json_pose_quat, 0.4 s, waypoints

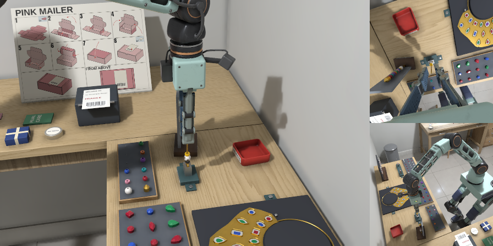R 596 59 130, -1 0 -100, -12 -99 0, 22. Base. Camera 404 -637 594, 22 82 -52, 96 -27 -2
{"arm": {"position": [0.596, 0.059, 0.130], "rotation": [0.001, 0.998, -0.058, -0.007], "gripper": 0.022}, "base": [0.000, 0.000, 0.000]}

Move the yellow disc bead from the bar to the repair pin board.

{"arm": {"position": [0.597, 0.058, 0.087], "rotation": [0.002, 0.998, -0.055, -0.005]}}
